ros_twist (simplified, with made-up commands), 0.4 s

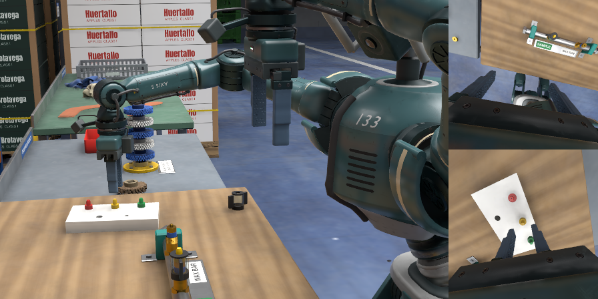R 524 -410 82, -1 -1 -100, -25 -97 1, 34. L 311 167 329, 0 0 -100, 0 -100 0, 110. Base. Camera 520 991 512, -17 -95 -25, -98 18 -1

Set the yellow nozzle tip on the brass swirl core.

right_twist: {linear: {x: 0.001, y: -0.010, z: -0.034}, angular: {x: 0.00, y: 0.01, z: -0.05}}
right_gripper: {position: 0.034}
left_twist: {linear: {x: 0.000, y: 0.000, z: 0.000}, angular: {x: 0.00, y: 0.00, z: 0.00}}
left_gripper: {position: 0.110}
cmd_vel: {linear: {x: 0.000, y: 0.000}, angular: {z: 0.000}}
